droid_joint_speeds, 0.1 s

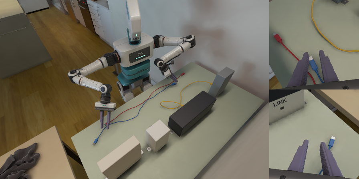R joints 105 81 -102 115 -127 80 75, 513 -503 116, 53 -42 -74, -62 -78 0, 31. L joints 108 26 -108 125 -96 109 159, 389 214 74, 28 55 -78, 89 -45 0, 27. Torso joints 369. Base. Camera 1036 -492 964, -62 28 -74, 49 87 -8

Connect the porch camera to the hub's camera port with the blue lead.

[-0.21, 0.19, -0.17, -0.38, -0.23, -0.39, 0.00, 0.76, 0.09, -0.36, -0.28, -0.10, 0.20, -0.25, 0.49, 0.79, 0.010, 0.000, 0.000, 0.00]
